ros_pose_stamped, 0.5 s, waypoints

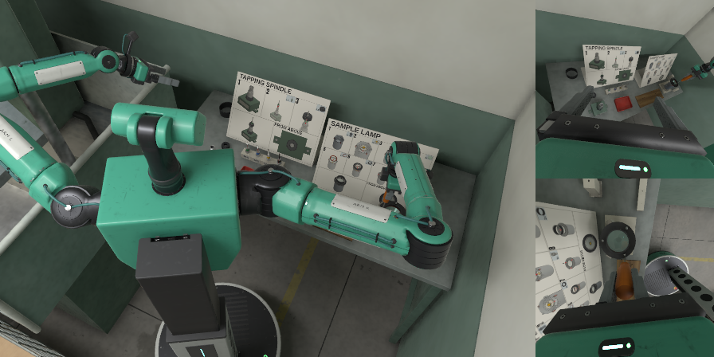R 205 -664 1088, -1 0 -100, -96 29 0, 25. L 562 42 1346, 23 -78 -58, -85 -45 27, 110. Base. Camera -562 -188 2283, 59 -5 -81, -9 -100 -1
right_pose: {position: {x: 0.2052, y: -0.6639, z: 1.0883}, orientation: {x: 0.596, y: -0.803, z: 0.000, w: 0.004}}
right_gripper: {position: 0.0249}
left_pose: {position: {x: 0.5624, y: 0.0424, z: 1.3460}, orientation: {x: 0.792, y: -0.404, z: 0.317, w: 0.331}}
left_gripper: {position: 0.1100}
base: {forward: 0.0000, left: 0.0000, turn_left: 0.000}

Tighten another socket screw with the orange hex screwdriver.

right_pose: {position: {x: 0.2070, y: -0.6661, z: 1.0883}, orientation: {x: 0.926, y: -0.377, z: 0.000, w: 0.004}}
right_gripper: {position: 0.0000}
left_pose: {position: {x: 0.5629, y: 0.0428, z: 1.3456}, orientation: {x: 0.791, y: -0.404, z: 0.318, w: 0.331}}
base: {forward: 0.0000, left: 0.0000, turn_left: 0.001}
